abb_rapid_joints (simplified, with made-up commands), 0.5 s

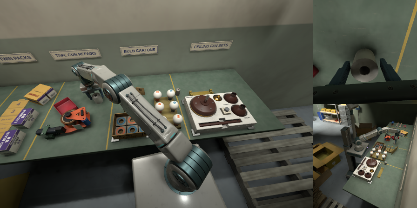R joints -34 65 7 42 -6 73 33, 629 418 47, -1 0 -100, 11 -99 0, 67. Torso joints 514. Base. Camera -2 134 668, 60 -13 -79, -22 -98 0
MoveAbsJ [-33.8,65.5,7.0,41.9,-6.3,73.1,32.5], v10, fine, tool0;
g_MoveTo 66.7;
Set_torso [513.6];
Set_base [0.0,0.0,0.0];

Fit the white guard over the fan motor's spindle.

MoveAbsJ [-33.8,65.3,7.0,43.0,-6.4,71.8,32.6], v10, fine, tool0;
g_MoveTo 57.7;
